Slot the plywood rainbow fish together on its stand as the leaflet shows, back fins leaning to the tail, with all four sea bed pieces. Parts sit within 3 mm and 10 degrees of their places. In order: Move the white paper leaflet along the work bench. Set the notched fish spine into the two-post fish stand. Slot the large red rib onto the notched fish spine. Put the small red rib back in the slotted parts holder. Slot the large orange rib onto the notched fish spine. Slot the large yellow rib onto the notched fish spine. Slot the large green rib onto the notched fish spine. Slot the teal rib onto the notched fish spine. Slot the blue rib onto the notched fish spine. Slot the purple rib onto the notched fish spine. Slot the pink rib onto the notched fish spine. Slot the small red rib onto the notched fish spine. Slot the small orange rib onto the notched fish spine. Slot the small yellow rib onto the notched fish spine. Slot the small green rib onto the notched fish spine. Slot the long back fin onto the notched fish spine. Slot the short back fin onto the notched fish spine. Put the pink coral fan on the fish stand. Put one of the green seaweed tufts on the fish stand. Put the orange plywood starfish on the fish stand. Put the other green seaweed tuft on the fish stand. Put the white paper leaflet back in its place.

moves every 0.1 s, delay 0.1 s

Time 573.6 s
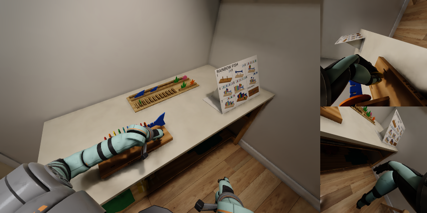C542 R547641280500600500551500586081t513489603i518588605m503589606e578623204 L487640342484592535412502453000t512468605i518455605m503455605e406608290 E530537

hold
hold
hold
L500501499
L500504499
L500504499
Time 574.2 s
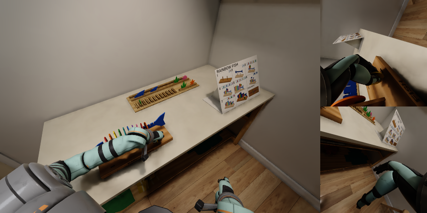C542 R547641280500600500551500586081t513489603i518588605m503589606e578623204 L487642341484592535411502454000t512468605i518455605m503455605e406609288 E530537

L501503499
hold
L500499499
hold
hold
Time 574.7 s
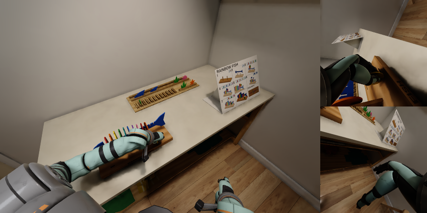C542 R547641280500600500551500586081t513489603i518588605m503589606e578623204 L487644342484592535411502454000t512468605i518455605m503455605e406609288 E530537

Lt502495499i500503499m500501500
Lt501498500i500501500
Lt500501500i500499500m500499500
Lt500502500i500499500
Lt500502500i500498500m500498500
Lt500503500i500497500m500497500
Li500497500m500497500
Lt500501500m500497500
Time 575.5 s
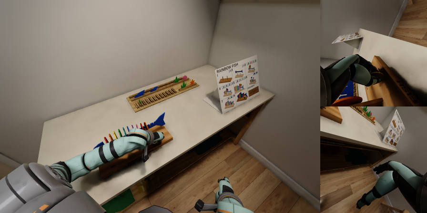C542 R547641280500600500551500586081t513489603i518588605m503589606e578623204 L487644342484592535411502454006t512471605i518452606m503453606e406609288 E530537

Lt501500500
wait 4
L500496498501500500500
L500493498503500501500
L501492498504499501500
L501492498503499501500
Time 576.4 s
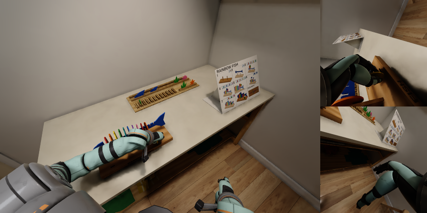C542 R547641280500600500551500586081t513489603i518588605m503589606e578623204 L487643341484592536411502454009t512472605i518451606m503450606e406609287 E530537

L500492498503500501500
L500492499504500501500
L500492498504500501500
L501492498504499501500
L501492498504499501500
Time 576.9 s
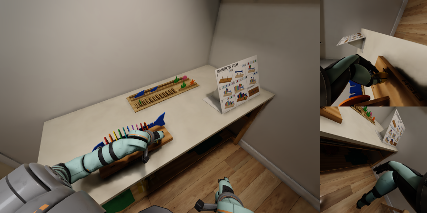C542 R547641280500600500551500586081t513489603i518588605m503589606e578623204 L487640341482589542412504453009t512472605i518451606m503450606e407610286 E530537

L500493498503500501500
hold
L500497499
hold
hold
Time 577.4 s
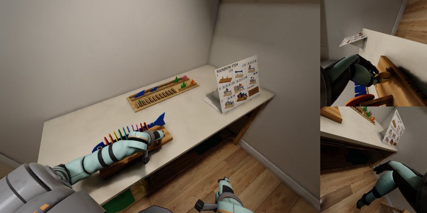C542 R547641280500600500551500586081t513489603i518588605m503589606e578623204 L487637341480586546412505453009t512472605i518451606m503450606e407611286 E530537

Lt500495500i500504500m501504500
Lt500493500i500506500m501506500
Lt500493499i500507499m500506499
Lt500496499i500503499m500502499
Lt501494497i499504498
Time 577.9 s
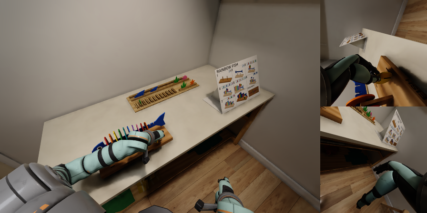C542 R547641280500600500551500586081t513489603i518588605m503589606e578623204 L487637341480587546412505453001t512468605i518455606m503454606e407611286 E530537

Lt501494498
Lm500502499
Li500503499
hold
L500494499
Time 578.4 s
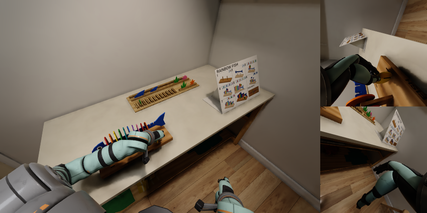C542 R547641280500600500551500586081t513489603i518588605m503589606e578623204 L487637341480587546412505453001t512468605i518455606m503454605e407611286 E530537

L500487499
L500478499
L501470499
L501464499
L500461500500499500500
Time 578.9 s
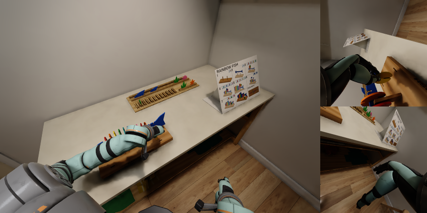C542 R547641280500600500551500586081t513489603i518588605m503589606e578623204 L488626341480587546412505453001t513468605i518455606m503454605e408610289 E530537

L498461503
L496464506
L492474513
L488486520
L487494521
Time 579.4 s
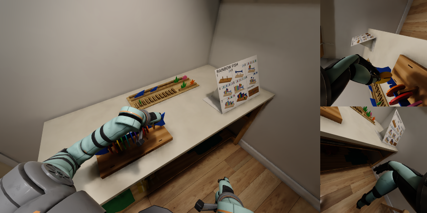C542 R547641280500600500551500586081t513489603i518588605m503589606e578623204 L485609346480587546412505452001t513468605i518455606m503454605e410605298 E530537

L489498518
L493499510
L498499502500500500500
hold
hold
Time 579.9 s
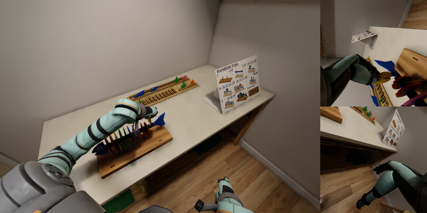C542 R547641279500600500551500586081t513489603i518588605m503589606e578623204 L481609352480587545412505452001t513468605i518455606m503454605e407602299 E530537

L500504498
L500510498501500501500
L501514498
L501516498
L500516498
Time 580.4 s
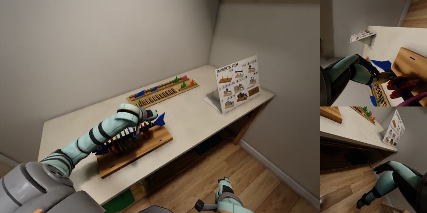C542 R547641279500600500551500586081t513489603i518588605m503589606e578623204 L481614352479586546412505452001t513468605i518455606m503454605e407604297 E530537

L500514499
L500512499500501500500
L500510499
L500505499
L500501498
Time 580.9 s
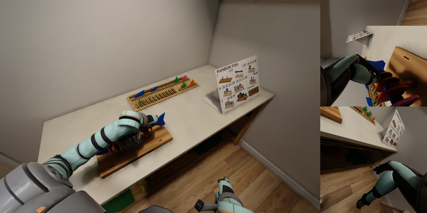C542 R547641279500600500551500586081t513489603i518588605m503589606e578623204 L481622352480586546412504453001t513468605i518455606m503454605e406606293 E530537

hold
hold
Lt500496499i500502499m500501499
L501498499t500499500i500501500m500501500
L501498500t500501500i500499500m500499500
Lt500501500i500499500m500498500
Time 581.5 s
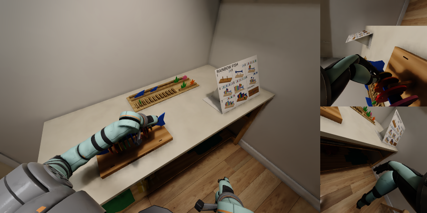C542 R547641280500600500551500586081t513489603i518588605m503589606e578623204 L481622352480586546412504453001t512468605i518454606m503454605e406606292 E530537

Lt500502500i500498500
Lt500502500i500497500m500497500
Lt500504500i500495500m500496500
hold
Li500498500
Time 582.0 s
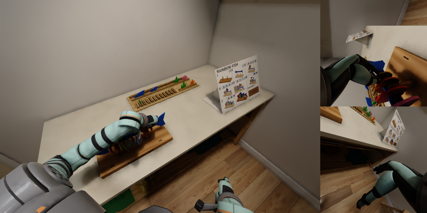C542 R547641280500600500551500586081t513489603i518588605m503589606e578623204 L481622352480586546412505453006t512470605i518452606m503451605e406606293 E530537

hold
Lt500501500
hold
L501498499t501501499
L501497499
L501496498
